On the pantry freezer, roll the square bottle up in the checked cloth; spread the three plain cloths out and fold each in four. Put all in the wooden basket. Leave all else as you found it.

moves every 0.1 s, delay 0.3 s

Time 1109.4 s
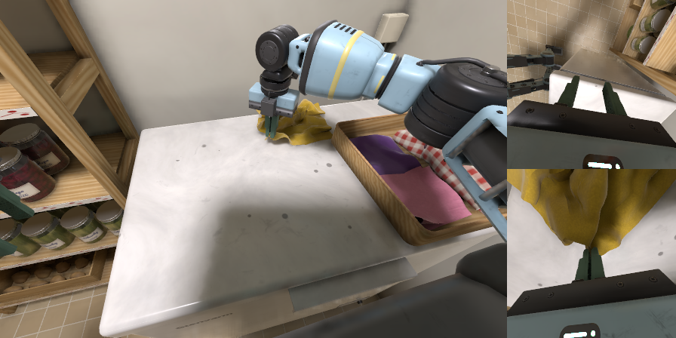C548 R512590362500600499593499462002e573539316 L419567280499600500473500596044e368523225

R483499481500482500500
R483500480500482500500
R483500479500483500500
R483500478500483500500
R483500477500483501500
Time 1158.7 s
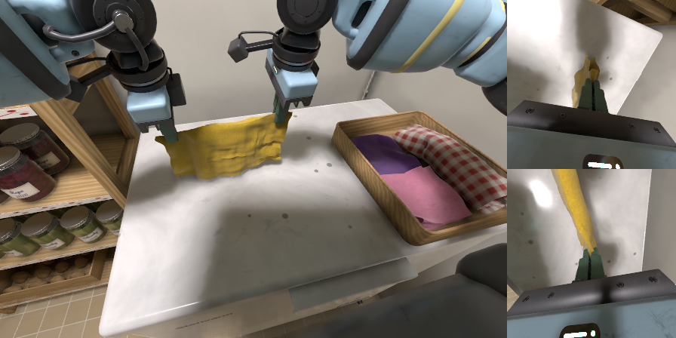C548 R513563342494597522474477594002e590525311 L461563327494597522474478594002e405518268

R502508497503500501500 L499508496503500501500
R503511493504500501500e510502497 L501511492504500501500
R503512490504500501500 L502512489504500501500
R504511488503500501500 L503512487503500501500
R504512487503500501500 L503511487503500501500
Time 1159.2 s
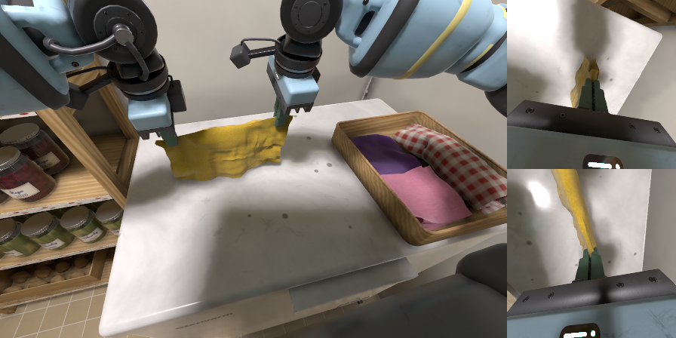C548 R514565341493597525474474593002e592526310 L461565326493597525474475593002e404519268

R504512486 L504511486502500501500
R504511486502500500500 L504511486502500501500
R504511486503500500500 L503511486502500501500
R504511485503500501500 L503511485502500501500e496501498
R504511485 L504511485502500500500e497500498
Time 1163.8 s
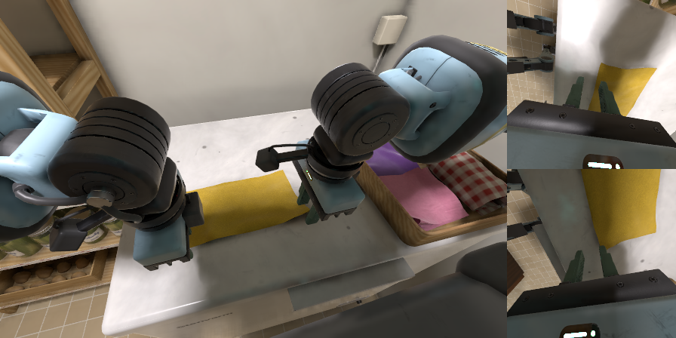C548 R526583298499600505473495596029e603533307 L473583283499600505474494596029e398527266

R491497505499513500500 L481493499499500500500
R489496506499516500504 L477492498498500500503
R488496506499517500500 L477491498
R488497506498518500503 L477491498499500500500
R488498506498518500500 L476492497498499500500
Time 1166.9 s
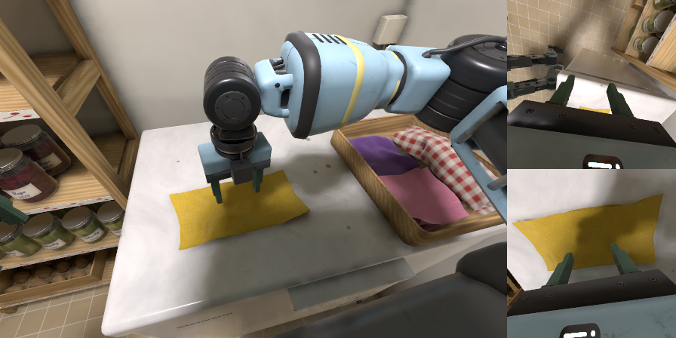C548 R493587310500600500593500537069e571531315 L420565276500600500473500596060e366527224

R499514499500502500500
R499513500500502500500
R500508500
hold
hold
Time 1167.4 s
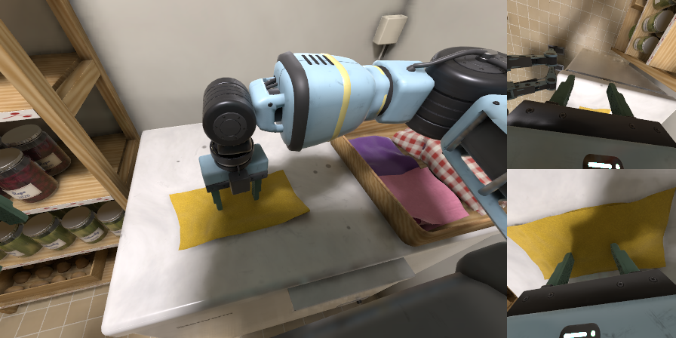C548 R493593310501600500594499534069e570534316 L420565276500600500473500596060e366527224

R500500500
R500502500
R500504500501501500500
R500505501
R500504500
R500504500
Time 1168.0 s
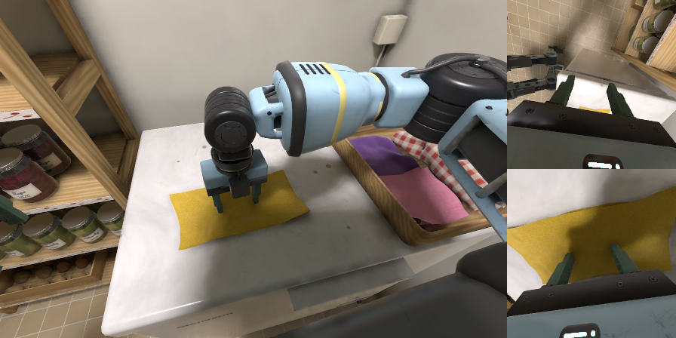C548 R493597310501600500595499532069e569536316 L420565276500600500473500596060e366527224

R500505500
R500506500
hold
hold
R501505500
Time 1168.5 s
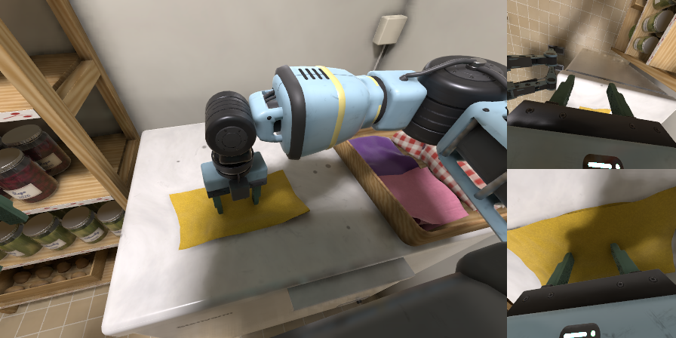C548 R492598311501600501595499531069e569537316 L420565276500600500473500596060e366527224

R501505500499500499500
R500505500499499499497
R500504500499499499497
hold
R501505499
R501505499500500499495
hold
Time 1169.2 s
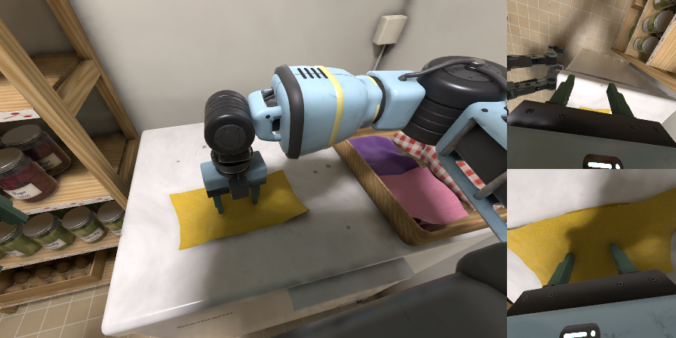C548 R492598310502600500595499532066e569537316 L420565276500600500473500596060e366527224

hold
hold
R502505500500500499495
hold
hold
hold
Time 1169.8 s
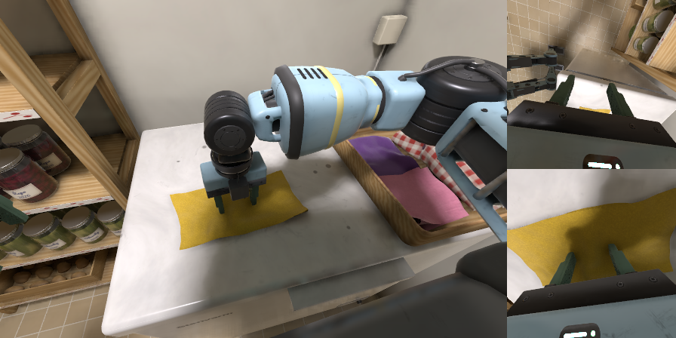C548 R492598310501600500595499532061e569537316 L420565276500600500473500596060e366527224

R501505500499500499496
hold
hold
hold
R501504500500500499495
hold
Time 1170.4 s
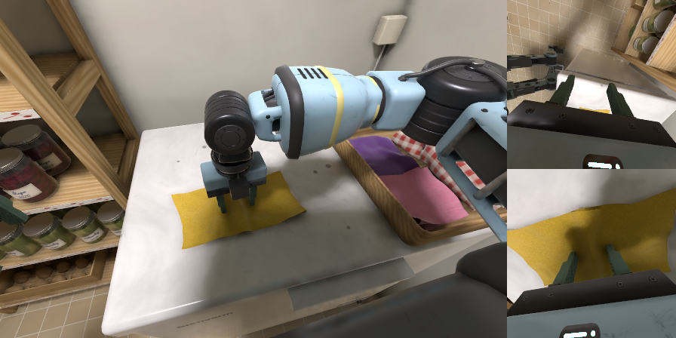C548 R492598310501600500595499532053e569537316 L420565276500600500473500596060e366527224

R501505500
hold
R502505500500500499495
hold
hold
hold
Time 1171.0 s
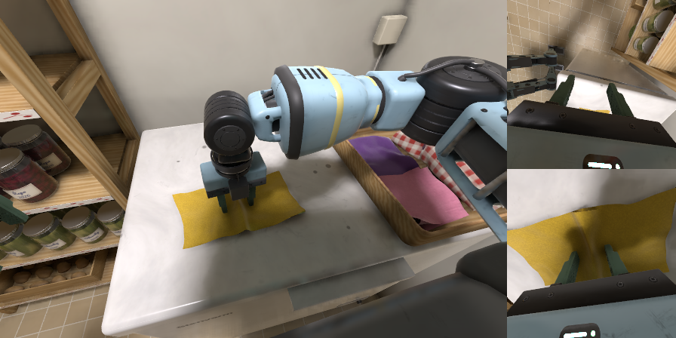C548 R492598310501600500595499532048e569537316 L420565276500600500473500596060e366527224

R501505500499501499496
hold
R501505500500500499500
hold
R502505500500500499495
hold
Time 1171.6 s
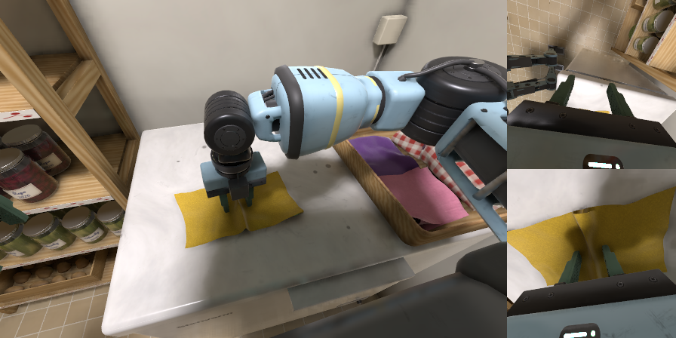C548 R492598310501600500595499532040e569537316 L420565276500600500473500596060e366527224

hold
hold
R501504500499500499495
hold
R501505500
hold
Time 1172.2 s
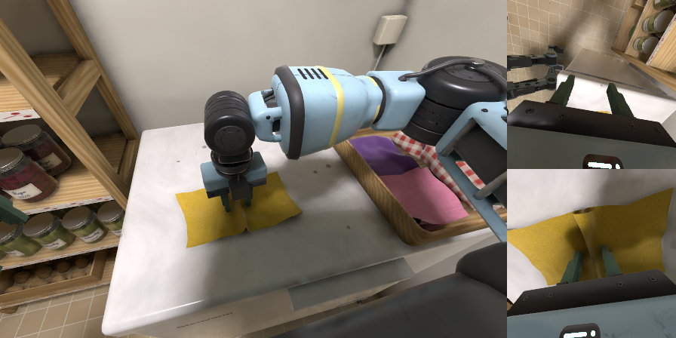C548 R492598310502600500595498532031e569537316 L420565276500600500473500596060e366527224

R501505500500500500496
hold
hold
hold
R501505500500500499495
hold
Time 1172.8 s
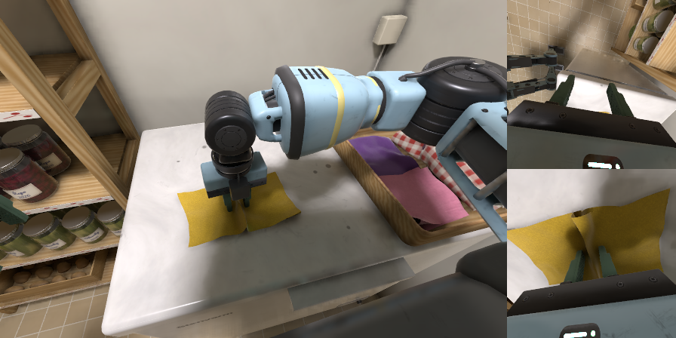C548 R492598310501600500595499532027e569537316 L420565276500600500473500596060e366527224

R501504500
hold
R501505500499500500495
hold
hold
R501504500
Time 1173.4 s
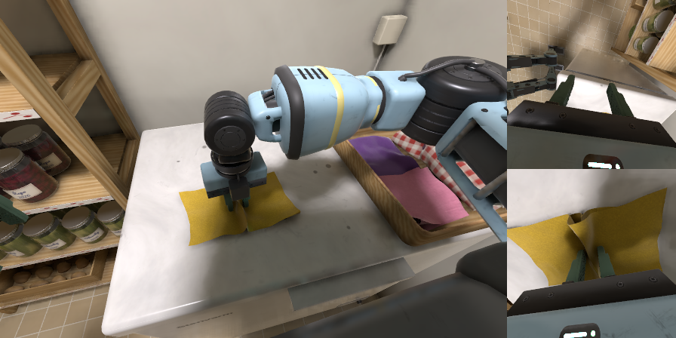C548 R492598310502600501595498532023e569537316 L420565276500600500473500596060e366527224

R501504500500500499494
R501505500
hold
hold
R501504500499500500494
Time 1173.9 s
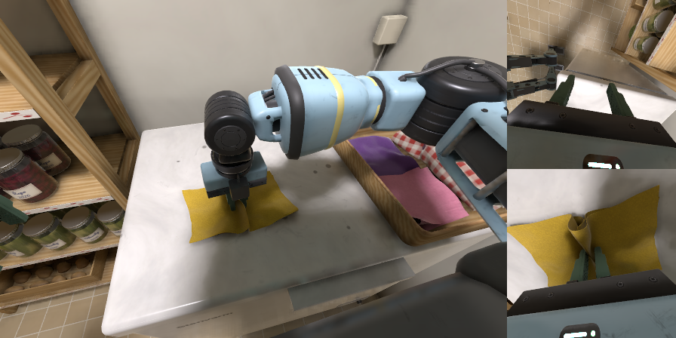C548 R493598310502600501595498532014e569537316 L420565276500600500473500596060e366527224

hold
R501505500500500499497
R501505500500500499500
hold
hold
R501504500499500500497
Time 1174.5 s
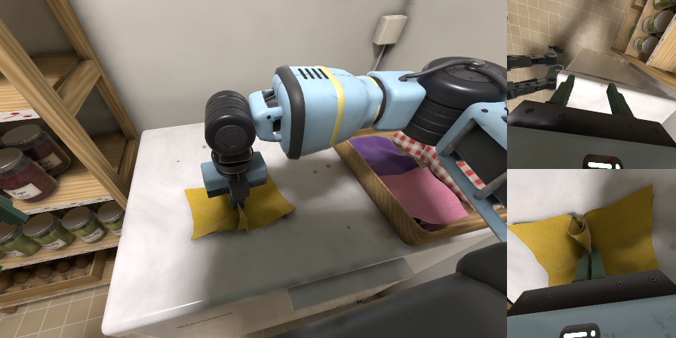C548 R492598310502600501595498532003e569537316 L420565276500600500473500596060e366527224

hold
R501505500
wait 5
R501500500
R500495500
R499488500500500501500
R498483499
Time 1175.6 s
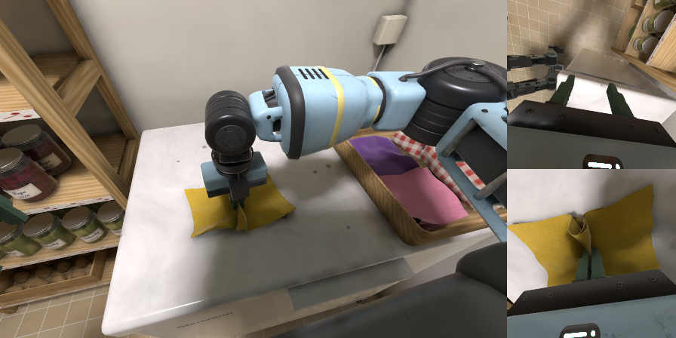C548 R493598310501600500595499532003e569537316 L420565276500600500473500596060e366527224

R498481499499500501500
R497481499499500502500
R497482500
R496482499500500501500
R494482499500501501500
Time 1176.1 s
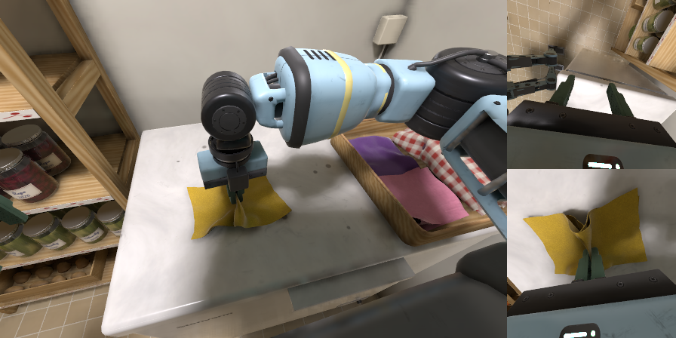C548 R492590310500600499595500532003e569534316 L420565276500600500473500596060e366527224

R493483498499501501500e496490499
R493483498e496489499
R492483498500500502500e495491499
R491484498500501502500e496494499
R491484498499501502500e495494499
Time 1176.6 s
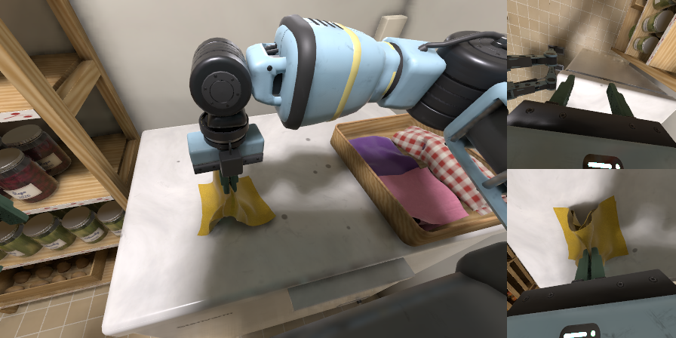C548 R489581309498600499595503531003e568530315 L420566276500600500473500596060e366527224

R490484497499501503500e495494499
R489484497499501503500e495494499
R489487497499501503500e495495499
R489490497499501503500e495496499
R491492498
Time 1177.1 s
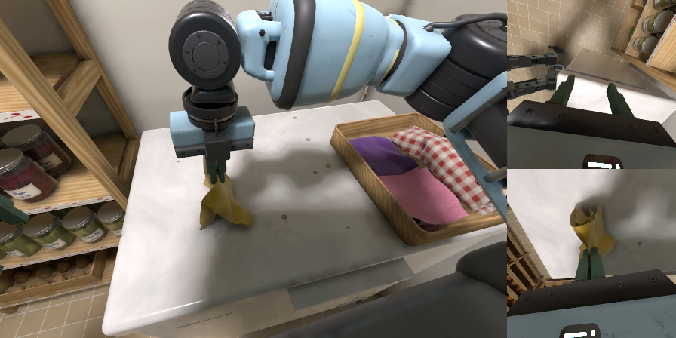C548 R484572308493600498595507529003e565526315 L420566276500600500473500596060e366527224

R494493499500500502500
R497497499
hold
hold
hold
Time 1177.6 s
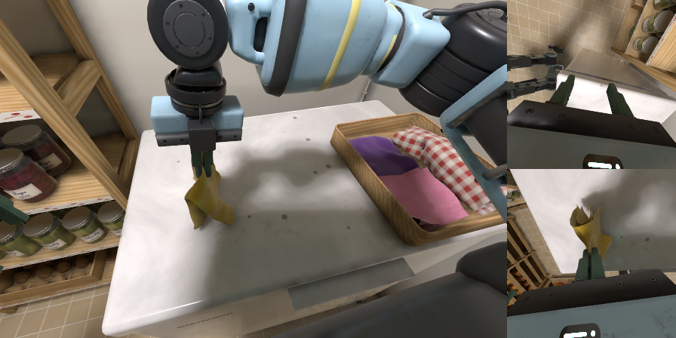C548 R479567307489599497595512528003e562524314 L420566276500600500473500596060e367527224

hold
hold
hold
hold
hold
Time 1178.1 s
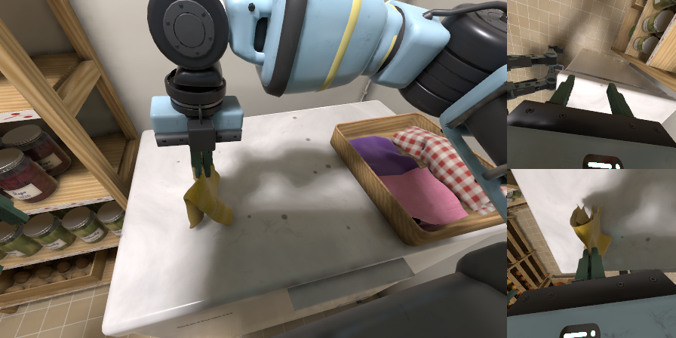C548 R479567307489599497595512528003e562524314 L420566276500600500473500596060e366527224

hold
hold
hold
hold
hold
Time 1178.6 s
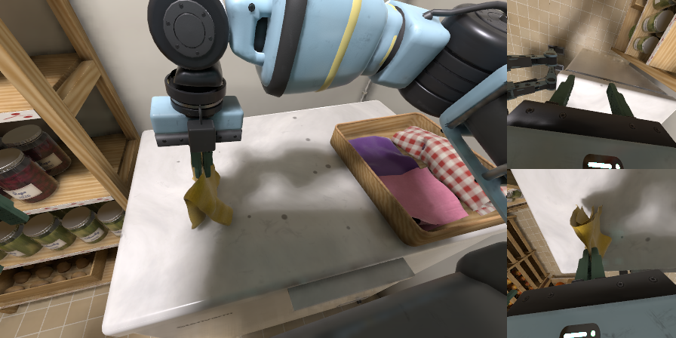C548 R479567307489599497595512528003e562524314 L420566276500600500473500596060e366527224

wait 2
R501503500499501502500
R503507501498501505500
R507510502498501508500
R511512503498501510500
R514511504497501509500
R515509505497501508500
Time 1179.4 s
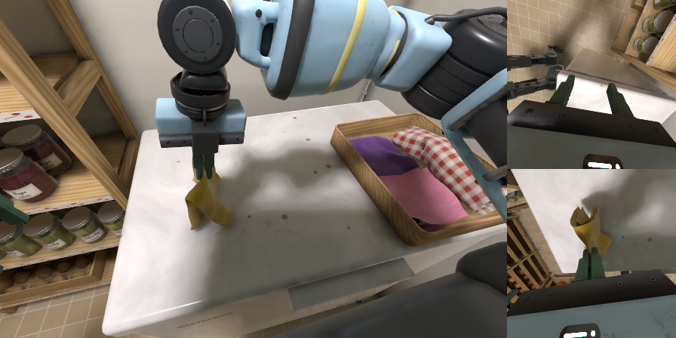C548 R480568307487599496595514528003e565526315 L420566276500600500473500596060e367527224

R516508504498500507500
R517508504499500506500
R517508505499500506500
R516508505498500505500
R516507505499500504500e525506493
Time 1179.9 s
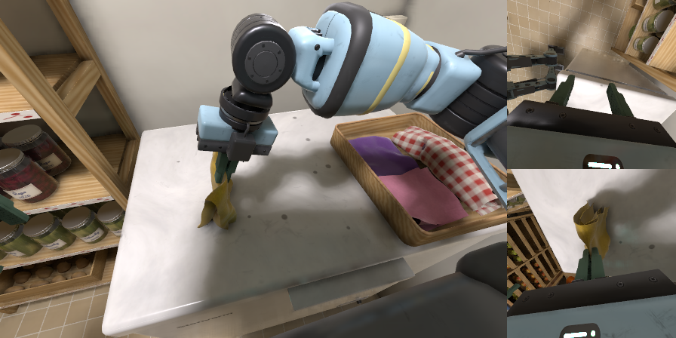C548 R487574309469595491591532525003e581534315 L420566276500600500473500596060e366527224

R517507505499500504500
R517507504499500504500
R517509504499500504500
R517509505499500504500
R517509505499500504500
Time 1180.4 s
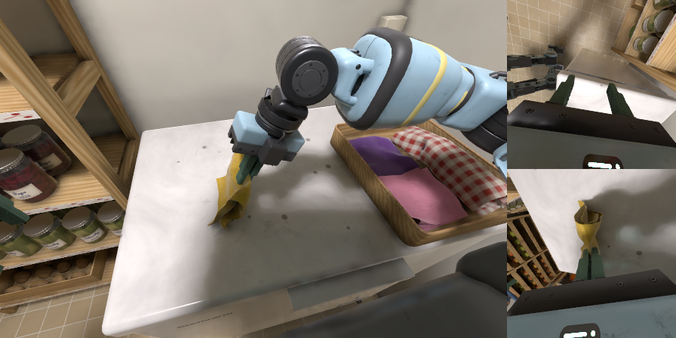C548 R496578311460591489588541524003e595540311 L420566276500600500473500596060e366527224

R517509504499500503500
R517510504499500502500
R516510504499500503500
R515510504499500503500
R516510504500501503500
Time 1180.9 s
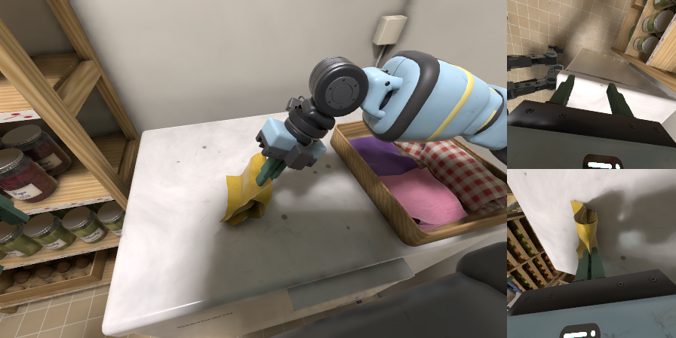C548 R505583314454588487585548524003e606545306 L420566276500600500473500596060e366527224

R516511505500501503500
R515512504499500502500
R514512504499500502500
R513512504500500502500
R512511503500500502500
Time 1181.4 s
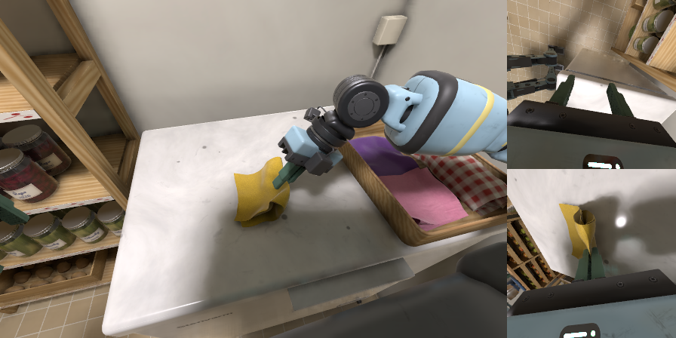C548 R514589316449585486582553522003e616549299 L420566276500600500473500596060e366527224

R509509502499500502500
R506506502
R503503501
hold
hold
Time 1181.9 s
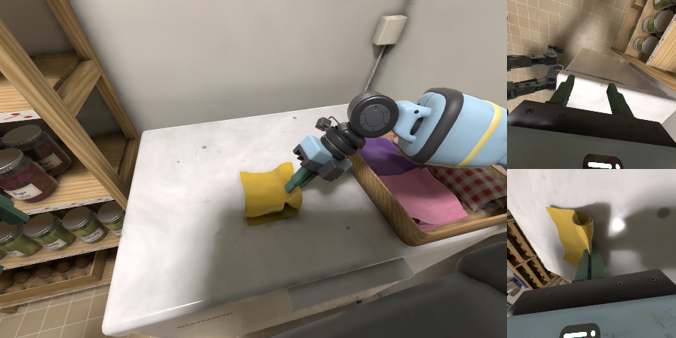C548 R521595318445582485579557522003e621551294 L420566276500600500473500596060e366527224

hold
R500495500
R501489499501499500500e500492501
R503483498501499499500
R505480498
R506479498500499499500
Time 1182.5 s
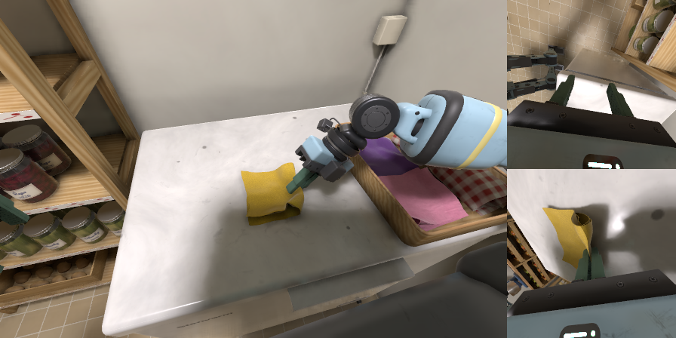C548 R521595318445582484579557521003e622551294 L420566276500600500473500596060e366527224

R507480498500499498500
R508480498501499498500
R509480498501499498500
R511481497501499497500
R512482497
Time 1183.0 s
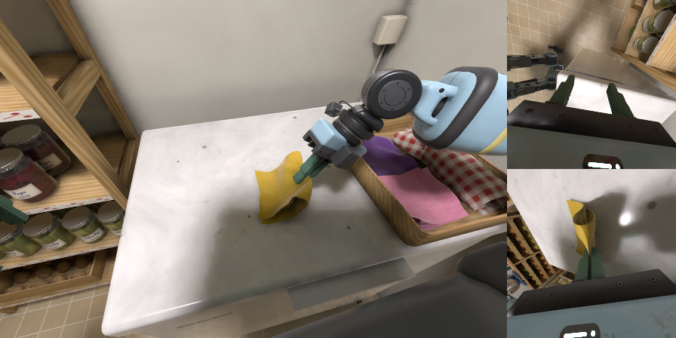C548 R524585317447584484580555523003e623546293 L420565276500600500473500596060e366527224

R513482498501500498500
R514483498500500497500
R515484498500499497500
R516486498501499497500
R517488497501500497500
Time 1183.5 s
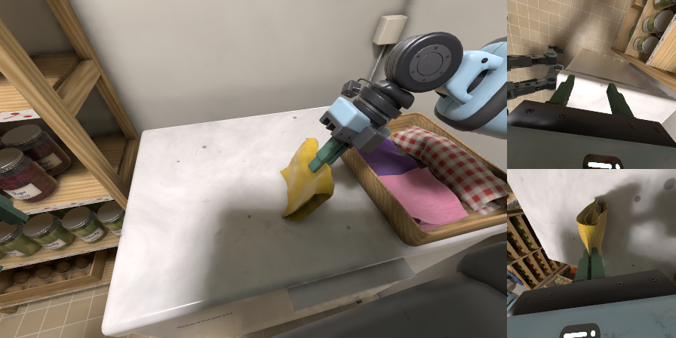C548 R531574316452586486582550525003e626542291 L420565276500600500473500596060e366527224

R519490497501500497500
R521494498500499497500
R522498499500499498500
R523500499501499498500
R523501498501500498500
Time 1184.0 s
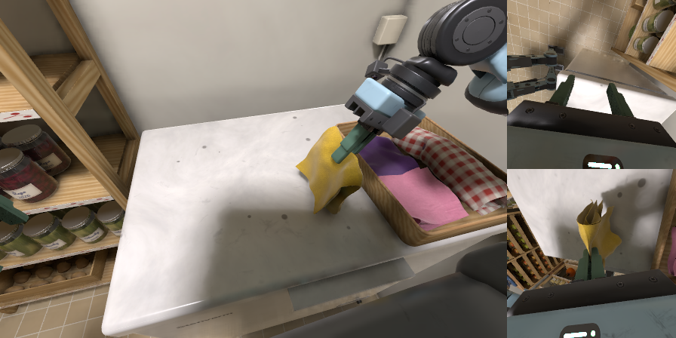C548 R539567315456589487585546527003e630539287 L420565276500600500473500596060e366527224

R522501498501500497500
R522501499
R522502501500499498500
R523502501500499498500
R523502502501500498500
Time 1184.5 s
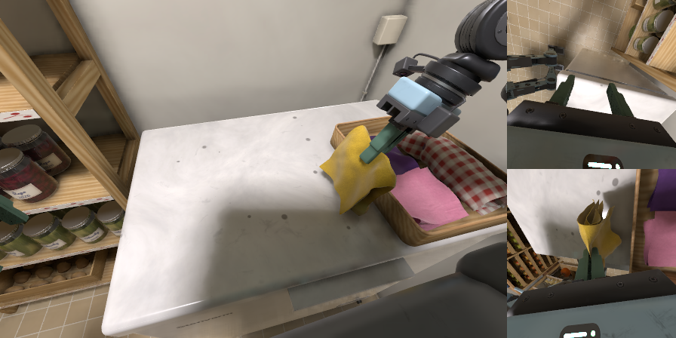C548 R552566314461591488587541528003e635539279 L420565276500600500473500596060e366527224

R522502503501500497500
R521504504
R521506505501500498500
R521508505501500498500
R521508504501500498500
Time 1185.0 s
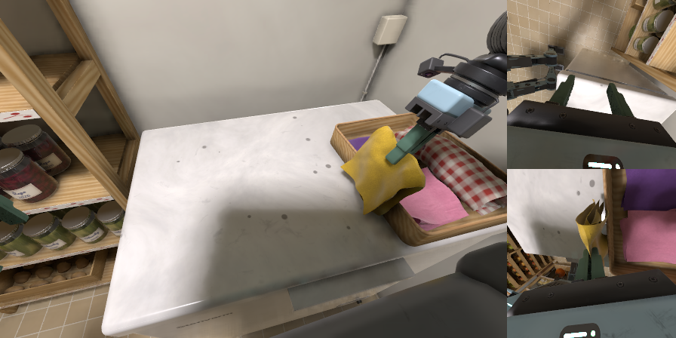C548 R565567315464593488588538530003e640539272 L420565276500600500473500596060e366527224

R520509504500500498500
R520510505500500498500
R520510505501500498500
R520509505
R519509505500500499500
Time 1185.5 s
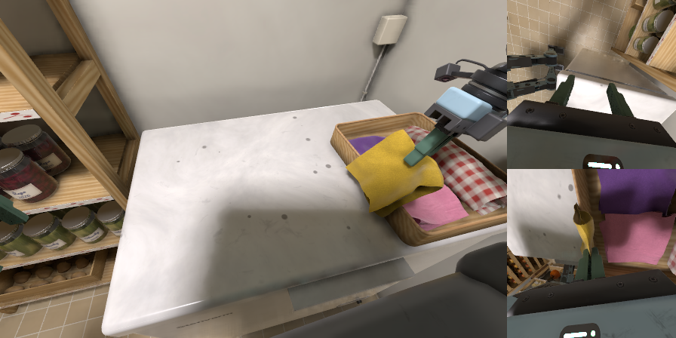C548 R576571318467594489589534530003e643539266 L420565276500600500473500596060e366527224

R519509505500500499500
R518509505501500499500
R516508504
R512507503500500499500
R508505502
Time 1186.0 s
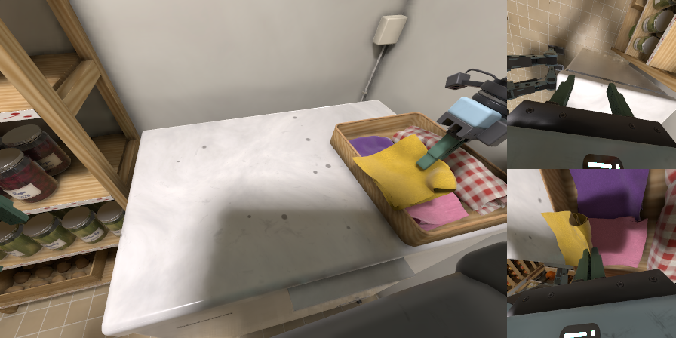C548 R587576321469595490590533530003e644539262 L420565276500600500473500596060e366527224

R504502502
hold
R500500500
hold
hold
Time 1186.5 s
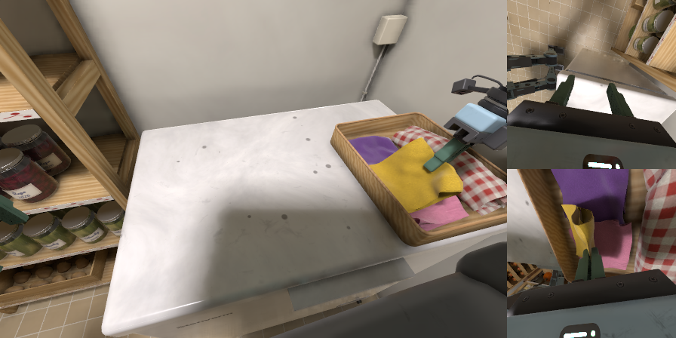C548 R593580323470595490590531530003e645539260 L420565276500600500473500596060e366527224

R502502500
R505504501
R508507502
R510509502500500501500
R510510502
R509510502
R508511502
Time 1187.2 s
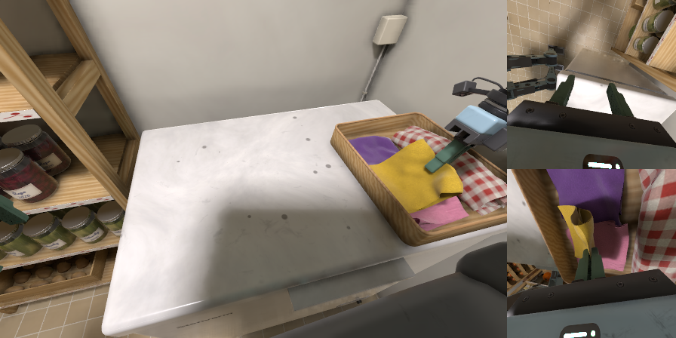C548 R595581323470595490590532530003e645539259 L420565276500600500473500596060e366527224

R507511503500500501500
R506511502
R505510501
R504508501499501500500
R503505501
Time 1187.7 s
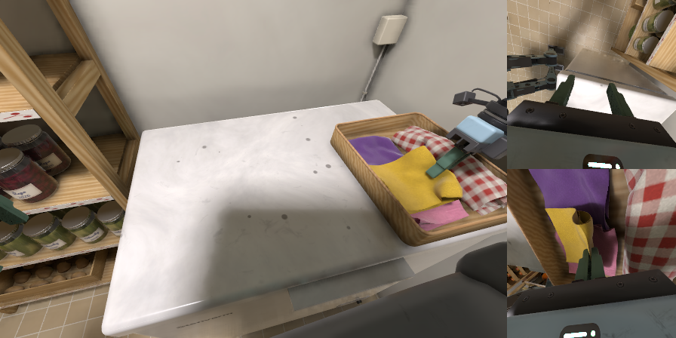C548 R599587324468594490589533530003e646539258 L420565276500600500473500596060e366527224

hold
R500501500
hold
hold
R502497501501499500516
